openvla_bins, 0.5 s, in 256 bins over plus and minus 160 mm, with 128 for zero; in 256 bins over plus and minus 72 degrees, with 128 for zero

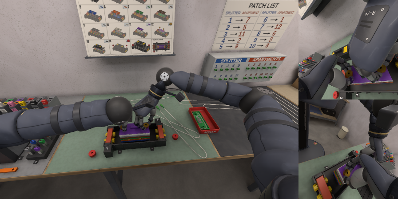R -13 111 535, 0 78 63, -81 37 -45, 16, tips 15 32 124, 24 64 125, 6 63 125, -10 43 56, -22 42 50. L -114 119 526, 0 78 62, 43 56 -71, 16, tips 15 -32 124, 23 -64 125, 6 -62 124, -10 -43 56, -22 -42 51. Base. Head -20 39. Camera 519, 0 -78 -62

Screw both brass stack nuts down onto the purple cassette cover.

128 128 128 128 150 146 5 127 124 130 128 130 128 128 130 128 128 128 128 128 128 128 128 127 128 128 151 145 5 127 133 130 128 127 128 128 126 128 128 128 128 128 128 128 128 128 128 128 128
